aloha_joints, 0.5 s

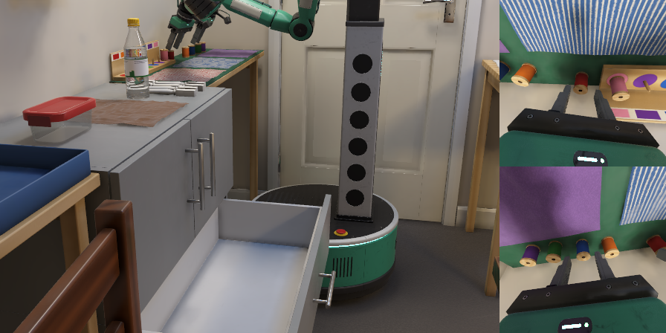R joints 8 15 -3 106 13 -84 7, 589 -311 864, 47 0 -88, -1 100 0, 47. L joints 50 1 -75 76 24 -77 60, 623 -121 861, 45 -8 -89, 20 98 1, 47. Torso joints 748. Base. Camera -172 2040 1127, 21 -92 -32, -98 -22 0
[0.869, 0.018, -1.315, 1.325, 0.416, -1.345, 1.050, 0.42, 0.132, 0.261, -0.057, 1.853, 0.226, -1.474, 0.118, 0.43, 0.748, 0.000, 0.000, 0.000]

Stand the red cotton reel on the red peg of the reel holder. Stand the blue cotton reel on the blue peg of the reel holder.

[0.862, 0.011, -1.315, 1.285, 0.413, -1.301, 1.033, 0.42, 0.135, 0.256, -0.063, 1.818, 0.220, -1.442, 0.115, 0.43, 0.748, 0.000, 0.000, 0.000]
